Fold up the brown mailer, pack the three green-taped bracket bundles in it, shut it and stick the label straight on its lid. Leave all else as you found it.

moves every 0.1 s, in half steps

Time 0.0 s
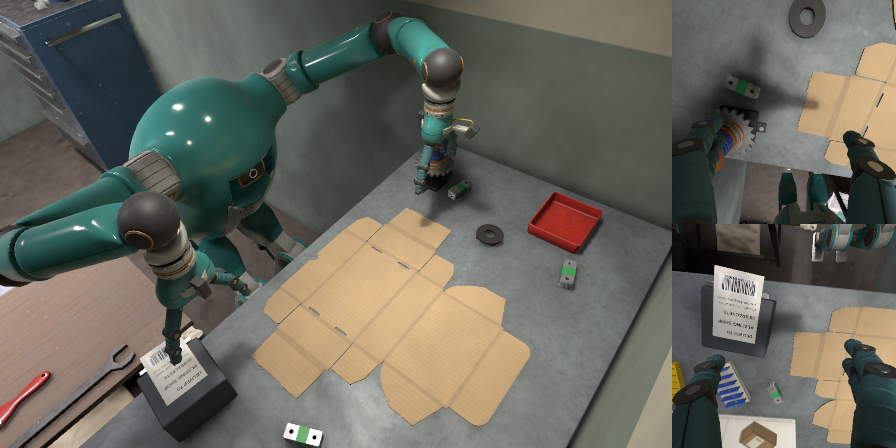C546 R433651345500600500556500583126t500425646i512574647m488574647e364618358 L539662442500600501444500417126t500575645i512426647m488426647e521615513

hold
R500496500 L500496500
R500484500e503496497 L500484500e503500500
R499470501e502486496 L499470501e504492499
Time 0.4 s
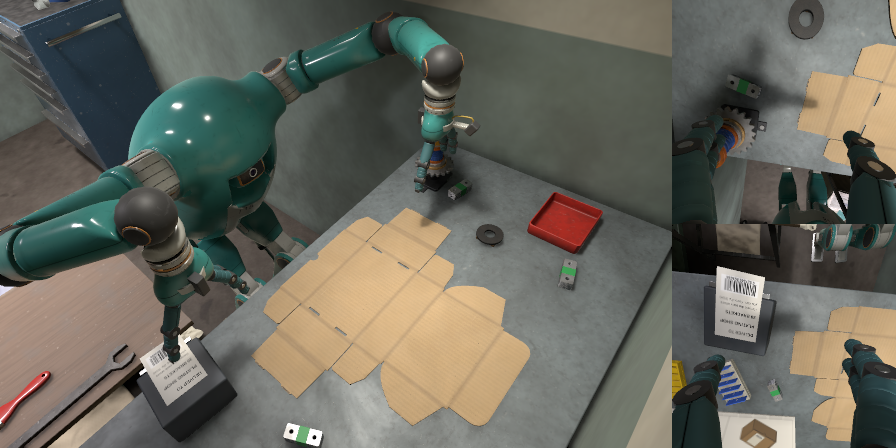C546 R433649345500600500556500583126t500425646i512574647m488574647e365618358 L539659442500600500444500417126t500575645i512426647m488426647e522615513

R499460501499500499500e500472497 L499458501499500499500e501478499
R500450500e503464500 L500448500e497470497
R500444500e506462500 L500442500e493466493
R499450501e504462502 L499450501e493466493
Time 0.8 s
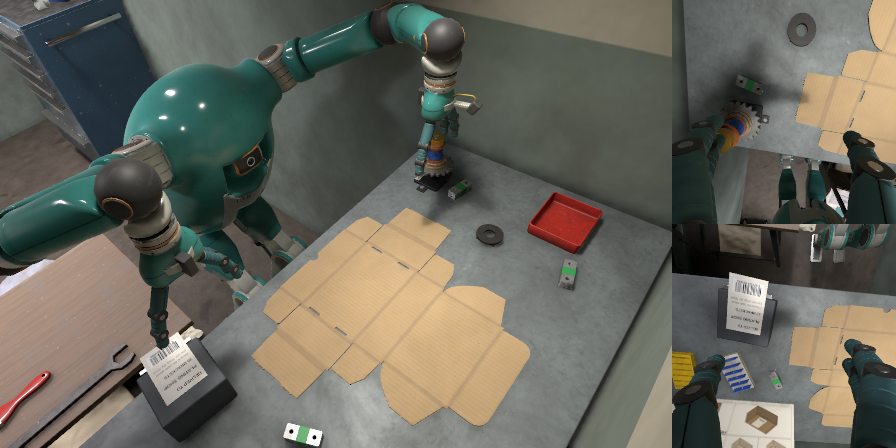C546 R433637345501600499556500583126t500425646i512574647m488574647e366610358 L539647442501600500444500417126t500575645i512426647m488426647e521609512

R499458501e501464501 L499458501e493466498
R500460500e500464503 L499462501e493464498
R500460500499500499500e497460503 L499458499499500499500e490462498
R499460501e496458504 L500460500e490462498
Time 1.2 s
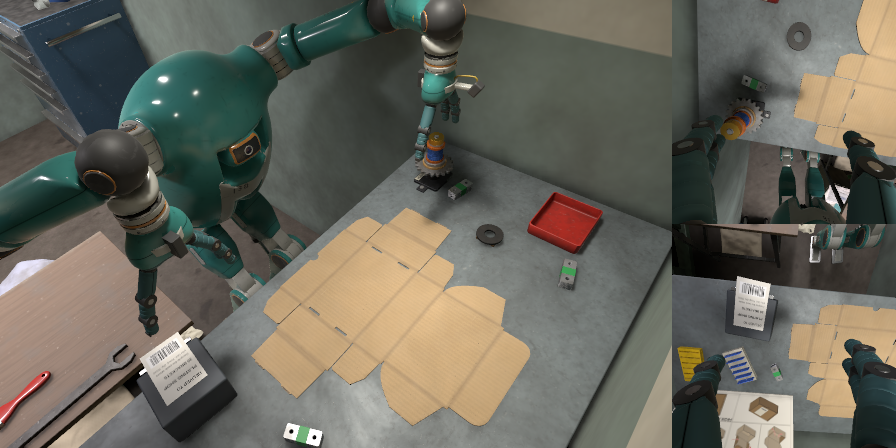C546 R433628345501600499556500583126t500425646i512574647m488574647e366602358 L539638442501600499444500417126t500575645i512426647m488426647e519601512

R499458501e497456506 L500458500e487458498
R500458500e500458506 L499458501e486458497
R500460500e500460506 L499460501e485462495
R500464500e497460506 L500464500e483462496
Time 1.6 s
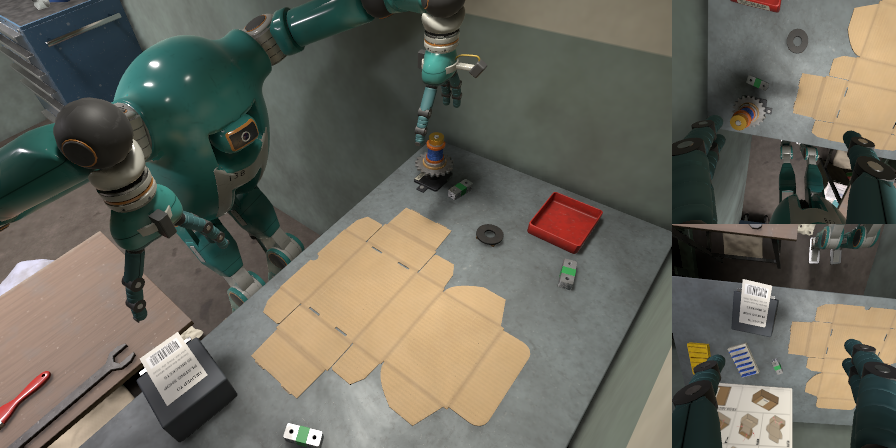C546 R432619345501600499556500583126t500425646i512574647m488574647e365593359 L538629443501600499444500417126t500575645i512426647m488426647e516592511

R500462500e498458507 L499462499e478458493
R500464500e500458508 L500464500e473460492
R503474500e501462510 L501476499e469464487
R506490497501500501500e505472509 L503494497501500501500e470476485
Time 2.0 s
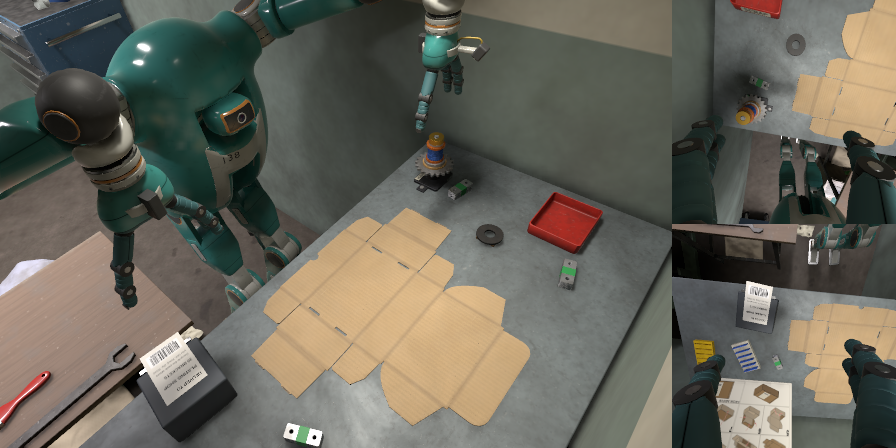C546 R433612345501600499556500583126t500425646i512574647m488574647e365584361 L538622442501600499444500417126t500575645i512426647m488426647e510584509

R506506495503500503500e510494502 L504510496503500503500
Re510510496 L504516499
R501504499
hold
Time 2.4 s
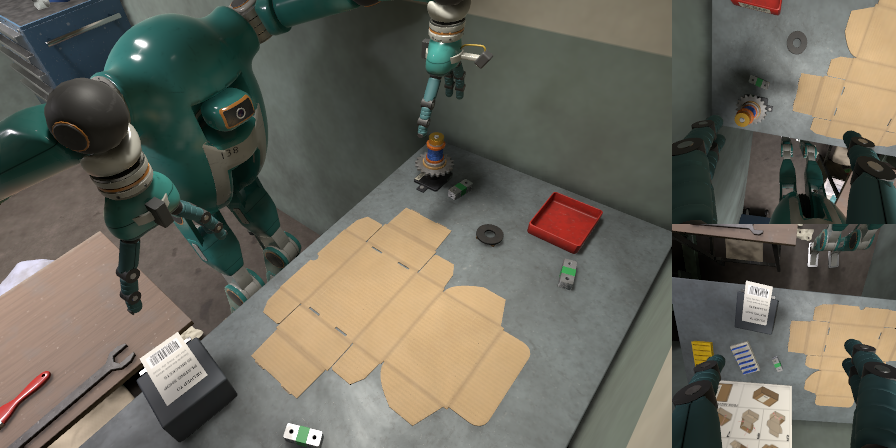C546 R434614344500600500556500583126t500425646i512574647m488574647e367584361 L539624442500600501444500417126t500575645i512426647m488426647e508584507

hold
R499496501 E500516
hold
hold
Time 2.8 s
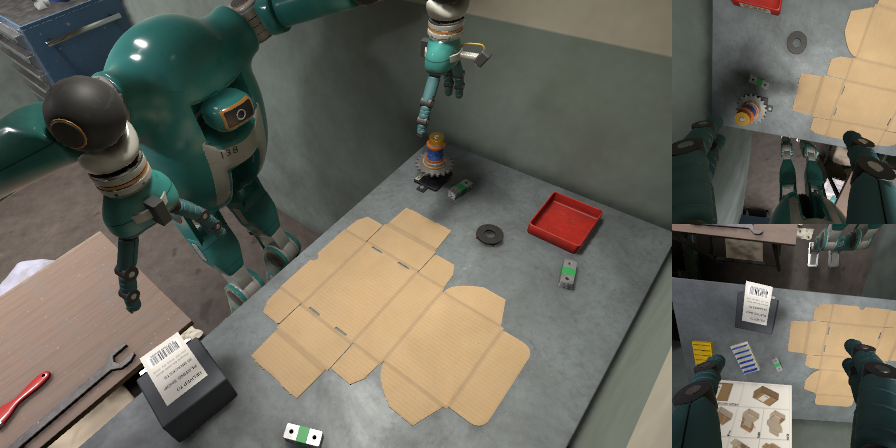C546 R433613345500600500556500583126t500425646i512574647m488574647e367584361 L539624442500600501444500417126t500575645i512426647m488426647e508583507

hold
hold
hold
E500501
E498516
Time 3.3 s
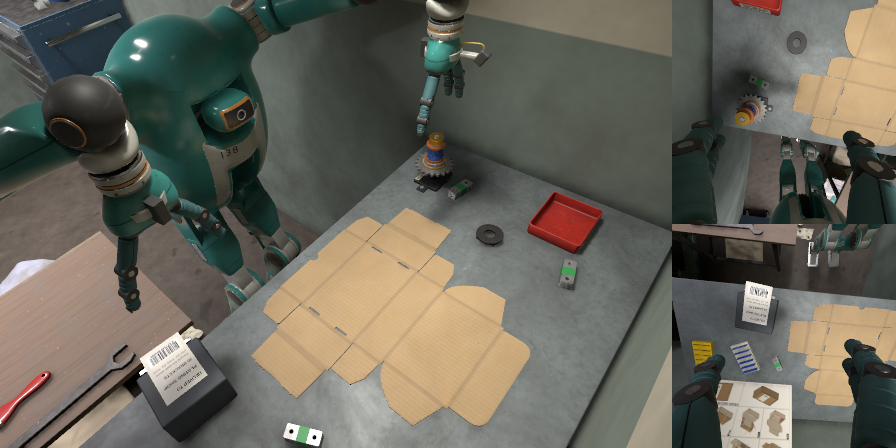C546 R433613345500600500556500583126t500425646i512574647m488574647e367584361 L539624442500600500444500417126t500575645i512426647m488426647e508583507

E494542
E489569
E488580
E489569
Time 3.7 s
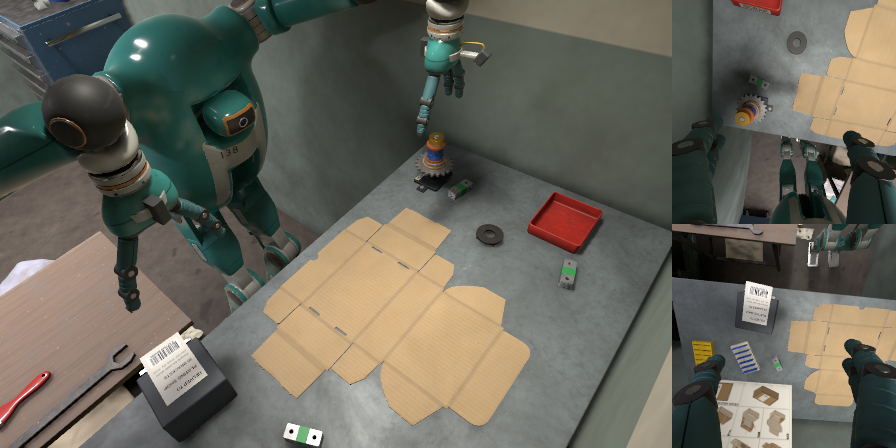C546 R433613345500600500556500583126t500425646i512574647m488574647e367584361 L539624442500600500444500417126t500575645i512426647m488426647e508583507

hold
hold
hold
hold
